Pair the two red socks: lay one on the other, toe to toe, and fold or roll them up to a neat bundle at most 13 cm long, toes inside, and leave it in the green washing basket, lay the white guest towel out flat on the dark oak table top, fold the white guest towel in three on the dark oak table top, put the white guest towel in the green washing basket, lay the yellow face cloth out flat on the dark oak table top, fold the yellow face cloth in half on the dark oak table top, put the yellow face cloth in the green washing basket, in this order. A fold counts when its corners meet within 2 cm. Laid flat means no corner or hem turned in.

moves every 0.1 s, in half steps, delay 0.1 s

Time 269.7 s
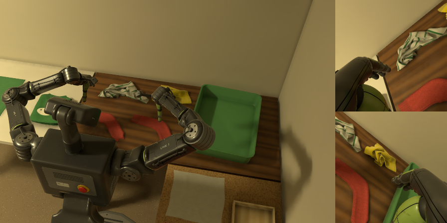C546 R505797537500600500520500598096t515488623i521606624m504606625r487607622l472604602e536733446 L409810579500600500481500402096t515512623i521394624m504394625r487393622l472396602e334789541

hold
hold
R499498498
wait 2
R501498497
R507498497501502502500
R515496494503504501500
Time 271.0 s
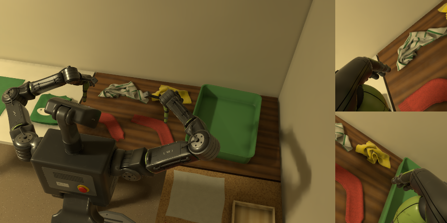C546 R514797534494600504528498596096t515488623i521606624m504606625r487607622l472604602e541740440 L409810579500600500481500402096t515512623i521394624m504394625r487393622l472396602e334789541

R543520484502512512500e534572472
R537526486503510514500e534582477
R524534491503506514500e533590485
R511540496501504515500e530598499
R497546503499500515500e526602512
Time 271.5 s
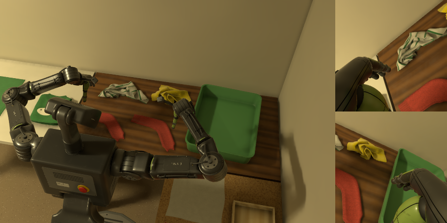C546 R524805531482598508536499593096t515488623i521606624m504606625r487607622l472604602e551762433 L410810579500600500481500402096t515512623i521394624m504394625r487393622l472396602e334788541

R482548513499494515500e521602528
R464548522499490513500e514604544
R447544529497486510500e511598562
R431538532498480507500e500588575
R414528539501474504500e493576588
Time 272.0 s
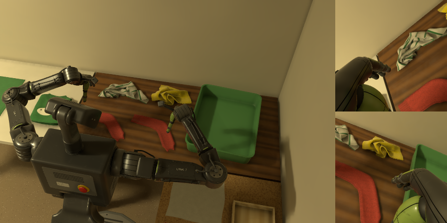C546 R515818537469595504528505596096t515488623i521606624m504606625r487607622l472604602e556789443 L410810579500600500481500402096t515512623i521394624m504394625r487393622l472396602e334788541

R405522538500472500500e485564597
R400510535500472496500e479546602
R396504531504470492500e472530602
R398498525504470488500e469518599
R403494520505470485500e462508598
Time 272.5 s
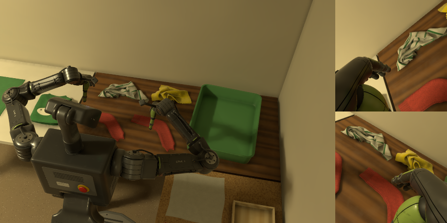C546 R492823546471596496504505600096t515488623i521606624m504606625r487607622l472604602e551804469 L409810579500600500481500402096t515512623i521394624m504394625r487393622l472396602e334788541

R408490516506472483500e460498592
R416490510508474482500e460490581
R426488507508476482500e459482573
R437488502506480483500e465482560
R449488500507484485500e469482548
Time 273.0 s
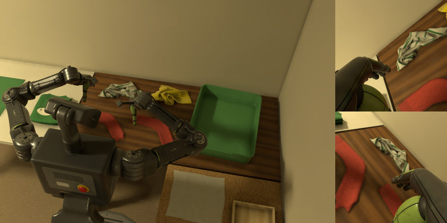C546 R467821551490599496477501597096t515488623i521606624m504606625r487607622l472604602e541803493 L409810579500600500481500402096t515512623i521394624m504394625r487393622l472396602e334789541

R459492498506488487500e475486537
R470494499505490490500e479486529
R480494499504494494500e487490518
hold
R499498496500498500500
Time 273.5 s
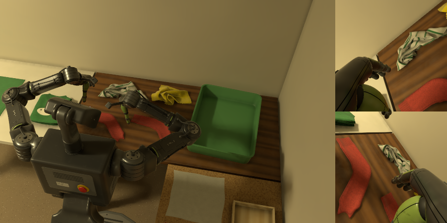C546 R459820552500600500468500595096t515488623i521606624m504606625r487607622l472604602e534799503 L409810579500600500481500402096t515512623i521394624m504394625r487393622l472396602e334789541

hold
R499498498
hold
R494510500502498499500t500510501i500490501m500489500r500489500l500492504 L492514501t500490501i500510501m500511500r500511500l500508504
R483536500503494501500t500512501i500488501m500488500r500488500l500491505 L476550505500502500500t500489501i500512501m500512500r500512500l500509505
R475556501503490501500t500513501i500487501m500488500r500489500 L463578510500504500500t500487501i500513501m500512500r500512500
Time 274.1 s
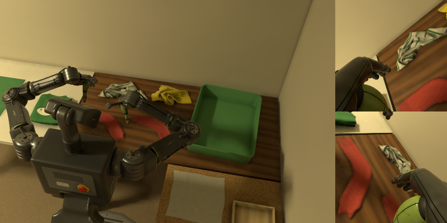C546 R458821552500600500467500594096t515490624i521603625m504604625r488604622l472603603e534799503 L409812580500600500481500402096t515510624i521397625m504396625r488396622l472397603e333789541

R471562502503488501500t500512500i500489500m500488500r500488500l501493503 L457586512500504500500t500488500i500511500m500512500r500512500l501507503
R471562502505488502500t500512500i500489500m500488500r500488500l501491503 L459586511500504500500t500488500i500511500m500512500r500512500l501509503
R471562502505490502500t500512500i500490500m500488500r500488500l501490502 L461584510500504500500t500488500i500510500m500512500r500512500l500510502
R473562502503490503500t500501500i500499500m500497500r500495500l500492501 L462584512500506500500t500489500i500511500m500512500r500512500l500513501
R473562502503488501500t500510499i500495499m500498499r500495500l500493500 L462584512t500490500i500512500m500512500r500512500l500511500e469520469
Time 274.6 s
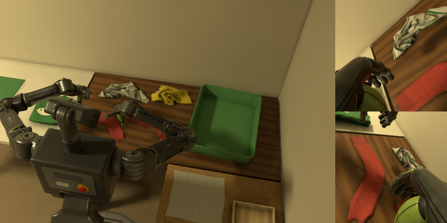C546 R452836553499600503458497591061t515509624i521584626m504585625r488585622l473589609e531810502 L399832583500600500478500402061t515491624i521416626m504415625r488415622l473411609e322800533

R477550500503490501500t500501500i500496500m500496500l500498500 L467568508502502499500t500491500i500511500m500510500r500510500l500511500
R489524500t500504500i500495500r500496500l500497500 L482532503502502499500t500492500i500506500m500505500r500505500l500504500
R499504498i500499500m500499500 L497506499t500497500i500503500m500503500r500503500l500504500
Rt501518497i500491499m500497499 Lt500501500m500501500
Rt500501500i500499500m500499500l500499500 Lt500497499i500503499m500502499
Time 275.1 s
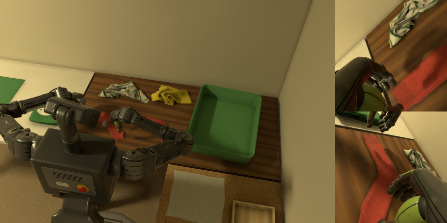C546 R446848554498600504452495588048t515515624i521578625m504578625r488578622l473580609e529816501 L392848585500600500475500403032t515477625i521430626m504430625r488429622l472426609e316803527

Rt500509499i500495500m500495500 Lt500498500i500500499m500501500
Rt499492501i500504500m500500501 Li500499500
R501496497 L501496497
Ri500503500
R501496497 Lm500499500
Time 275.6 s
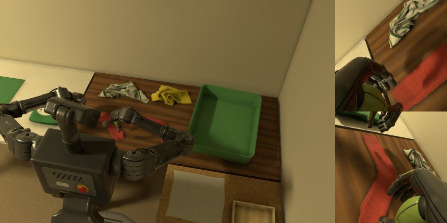C546 R446848553498600504452495588041t515520624i521576625m504576625r488577622l473580609e529816501 L392848585500600500475500403030t515476624i521430625m504431625r488430622l472428609e317803527

L501496497
hold
R502500499 L501500497
R504520499 L503520497
R507544497 L507544495500498500500
R507552497502498499500 L507552495
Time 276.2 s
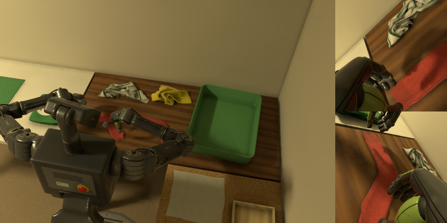C546 R447851553498600504452495588045t514517624i521577625m504577626r488577622l473580609e529817500 L392851585500600500475500403030t515476625i521430625m504430625r488430622l472428609e317804527

R506546498 L507548495
R506538498 L505540496
R504530499e503508490 L503530497
R502524499501500502500e502504495 L501524497
R501520497 L502518499
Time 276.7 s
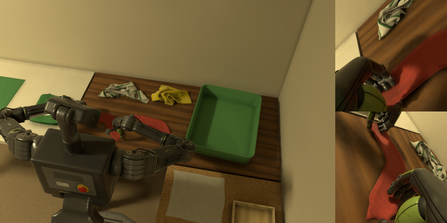C546 R448862553498600505451495587045t514517624i521577625m504577626r488577622l473580609e530822496 L393862585500600500476500403030t515476625i521430625m504430625r488430622l472428609e318810527

L500516496
R500504500
Rt501499500
hold
Rt501505500i500496500m500495499r500495500l500496500 L499514496t500495500i501503501m500503501r500505500l500505500
L499510496m500504501
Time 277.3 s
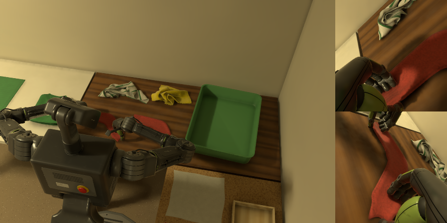C546 R448864553497600505451494587045t514517624i521577625m504577626r488577622l473580609e530822496 L394863585501600502476502403029t515476624i521432625m504431625r488430622l472428609e318811526

R499504503i500495500m500495500r500495500l500496500 L500506496t500494500i500504500m500504500r500505500l500505500
Ri500496500m500496500r500495500l500496500 L500506496t500495500i500506500m500505500r500505500l500506500
R498504505i500496500m500496500r500495500l500496500 L500504496t500496500i500507500m500505500r500505500l500506500
Rt500505500i500496500m500495500r500494500l500496500 Lt500495500m500505500r500505500l500506500
R497504503t500501500i500496500m500496500r500495500l500496500 Lt500495500i500507500m500505500r500505500l500506500
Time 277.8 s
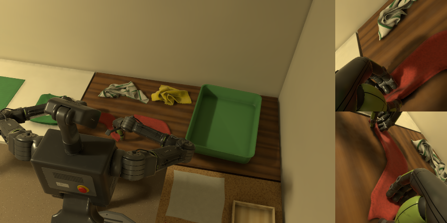C546 R448864554498600505451495587038t515517624i521571625m504570625r488570622l473574609e530822496 L394863585501600501476501403017t515469625i521436626m504437625r488437622l472435610e319810527

R497504503i500496500m500496500r500494500l500495500 Lt500495500i500507500m500505500r500505500l500506500
R497504503i500496500m500495500r500494500l500495500 Lt500495500i500507499m500505500r500505500l500506500
R497504503i500496500r500494500l500495500 Lt500495500i500508499m500505500r500506500l500506500
R497504503i500496500m500495500r500494500l500494500 Lt500495500i500507499m500505500r500506500l501506500
R497504503i500495500m500495500r500494500l500494500 Lt500494500i500506499m500505500r500506500l501506500
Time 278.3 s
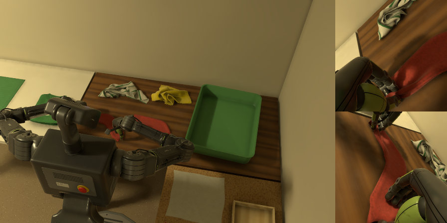C546 R447864555498600504451495587034t514515624i521564625m504563625r488560622l472566609e529822497 L394863585501600501476501403001t515462625i521447626m504445625r488446622l472446610e319810527

R497504503i500495500m500495500r500494500l500494500 Lt500492499i500506498m500505500r500505500
R498504505t501504500i500495500m500495500r500494500l500494500 Lt500496499i499503499m500505500
Ri500495500m500495500r500494500l500494500 Lt500492497i499505498m500501499
R499504503i500495500m500495500r500494500l500494500 L499506496t501487495i499508497m500502498
R497504503i500495500m500495500l500494500 Lt501482494i499510496m500503498
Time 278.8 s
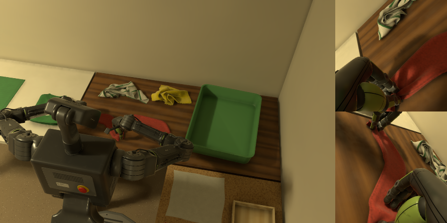C546 R447864556498600504451495587028t515514625i521557625m504556625r488552622l472557610e528822498 L394863585500600501476501403000t515462626i521449626m504450626r487453622l473451610e319810527

R498504505i500495500m500495500l501494500
R498504505i500494500m500495500
Ri500494499m500496500
Rt500514499i500497499m500499499
Rt501519498i500496499m500498499 L499504496
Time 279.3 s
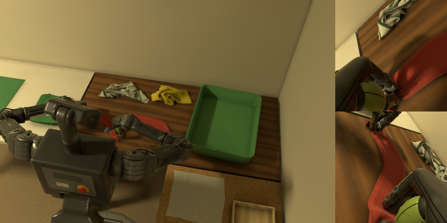C546 R446864557498600504451495587020t515514625i521549625m504548626r488547622l473549610e527822499 L394863585501600501476501403000t514461625i522449626m504450625r488453622l473452610e319810527

R499502498t501522497i499495498m500497498
Rt501516497i499494498m500496499
Rt500510498i499496498
hold
Ri500495498
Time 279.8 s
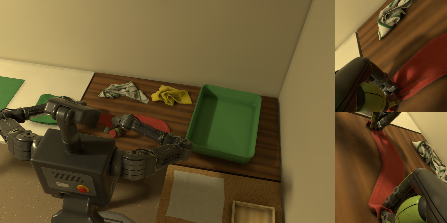C546 R446864557498600505451495587000t515531623i520546624m504545624r488547622l473549610e527823498 L394863585501600501476501403000t514461625i522449626m504450625r488453622l473452610e318810527

R499496498 L499500496
R501474497t501508498 L499478496
R502448499t501509498 L499450498
R508436499 L509436501
R518440497 L522438500e514476520
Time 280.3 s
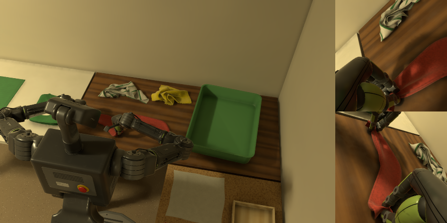C546 R446859557497600505451494587000t515532623i521546624m504545625r488547622l473549610e528820499 L394858585500600500476500403000t514461625i522449626m504450625r488453622l473452610e318809527

R538450499500502500500 L542448503500502500500
R558460500499504498500 L562458506500504500500
R575470502499506498500 L583470509498506501500
R586476502500506500500 L593476510501506502500
R590478500500506500500 L598478510501506502500
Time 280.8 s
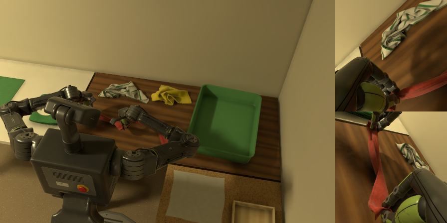C546 R458847558498600505454495588000t515532624i521546624m504545625r488547622l473549610e536812495 L407846586501600500473500404000t514461625i522449626m504450625r488453622l473452610e328806535

R589478498500506500500 L598478510500506500500e588494542
R588478501500506500500 L599478512502506499500e586486536
R586480502500506500500 L596478511502504499500
R586480502500508500500 L596478511502504499500
R588478501499508498500 L596478511502506499500
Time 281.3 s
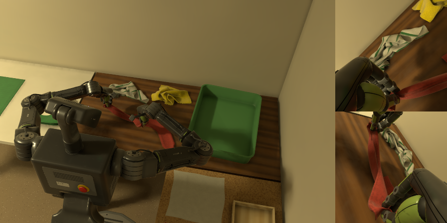C546 R480842558498600505458494591000t515532624i521546624m504545625r488547622l473549610e547805480 L431841590500600500468500405000t514461625i522449626m504450625r488453622l473452610e352804546

R588478501499506498500 L597476513502506499500
R588478501500506500500 L596478511499506498500
R586480502500506500500 L594478512501506497500
R584478502499506498500 L592478512502506499500e596470494
R584478502499506498500 L594478512502506499500e600458488
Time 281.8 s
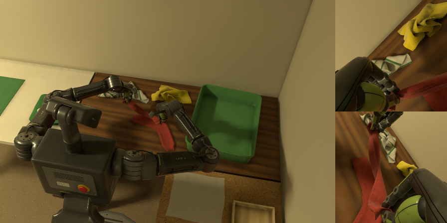C546 R505837558498600505464494593000t515532624i521546624m504545625r488547622l473549610e553799467 L458836593500600499464499407000t514461625i522449626m504450625r488453622l473452610e378800548

R584478501500508500500 L593478510502506499500e601450479
R582478501500508500500 L590478511e601440468
R575480502499506498500 L581478512502504499500e605448456
R554484501 L557482510e586474457
R523490500 L525490503501502497500e544494475
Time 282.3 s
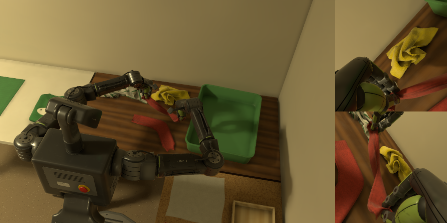C546 R528831559498600505470495595000t515532624i521546624m504545625r488547622l473549610e555795461 L484831596499600499459499409000t514461625i522449626m504450625r488453622l473452610e406786541

Le510500492
hold
hold
hold
hold
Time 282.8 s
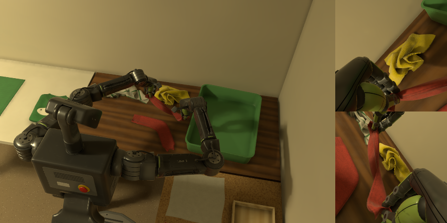C546 R533830559499600505471495595000t515532624i521546624m504545625r488547622l473549610e555795461 L489829597500600500458500409000t514461625i522449626m504450625r488453622l473452610e411785538

R499498496 L495498498
R497498497 L494498496
hold
hold
hold
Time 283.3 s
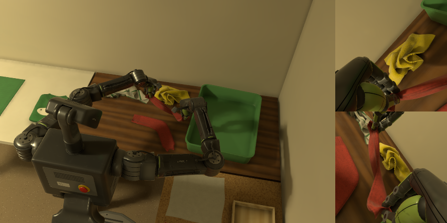C546 R533830559499600505471495595000t515532624i521546624m504545625r488547622l473549610e555795460 L489829597500600500458500409000t514461625i522449626m504450625r488453622l473452610e410785538

L497498499
hold
hold
R492530496 L495530493
R490562495501500502500 L494562489
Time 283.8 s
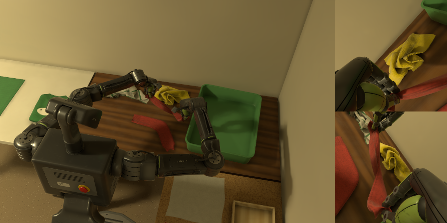C546 R533831559499600505471495595000t515532624i521546624m504545625r488547622l473549610e555795460 L489830597500600500458500409000t514461625i522449626m504450625r488453622l473452610e410785538

R484572491 L490572485
R480562486 L486564480
R470552477 L475554473e463526516
R465542468e502498482 L466542466
R461536464e503492480 L462536463
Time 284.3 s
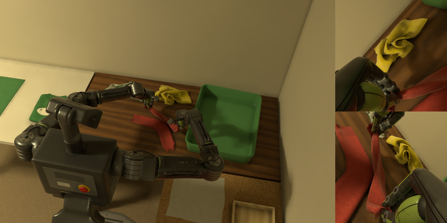C546 R528849555498600505471495596000t515532624i521546624m504545625r488547622l473549610e555798457 L485848592500600500458500409000t514461625i522449626m504450625r488453622l473452610e404795541

R461530465 L462532463
R463528465 L465530464
R468522467 L466524468
R471520468t501509498 L468518471
R474516471 L469516475
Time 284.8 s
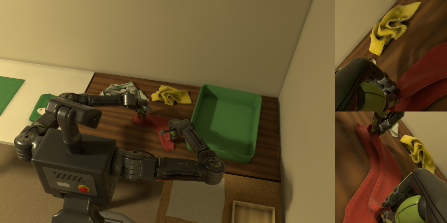C546 R520856547499600505471495596000t515532624i521546624m504545625r488547622l473549610e555797452 L477856584500600500458500409000t514461625i522449626m504450625r488453622l473452610e391800546

R479514474501498502500 L474514482
R485512476 L476514488
R492512479t501509497 L478512493
R496512482 L482512496
R498506490 L489506498
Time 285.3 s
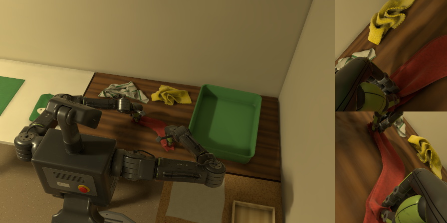C546 R515861540498600506470494595000t515533624i521546624m504545625r488547622l473549610e555796448 L470861580500600500458500409000t514461625i522449626m504450625r488453622l473452610e383802547

R499500496
hold
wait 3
R496496501 L498498501
hold
L498498501
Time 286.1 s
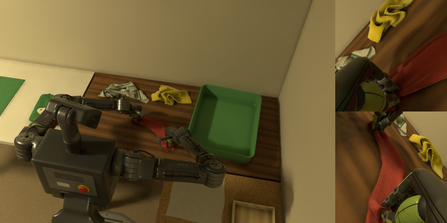C546 R515862539498600505470494595000t515532624i521546624m504545625r488547622l473549610e555795448 L469861580500600500458500409000t514461625i522449626m504450625r488453622l473452610e382803547

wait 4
R499498496
R500498494t500505499i500501500m500504500r499505500l498505501 Lt501489496i499506498m500499499r500496500l499496500
R499498492t500495500i500515502m500513501r499518502l497517502 Lt501502498i500494500m500491500r500489501l498488501
R499498492t500487501i501527502m500525502r499529502l499523501 Lt501512499i499485500m500484500r499478502l498481500
R499498492t500485501i500525501m500525501r500520500l501523499 Lt501515499i499483499r500484500l500484500
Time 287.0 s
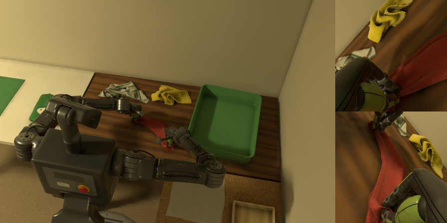C546 R515862539498600505470494595002t515533623i521549625m504550625r487553623l471555611e556795447 L469861580500600500458500409000t514460625i522448626m504447625r487449622l472447610e382803547

R499498492i499518499r501509498l502511498 Lt500513500m500490500r501492499l501491499
R500498494t500495500i499508499m500509499r501505498l502507498 Lt500506500i500495499r501496498l502495499
R500498494l501504499 Li500499500
R499498492
R499498492 Ll500499500
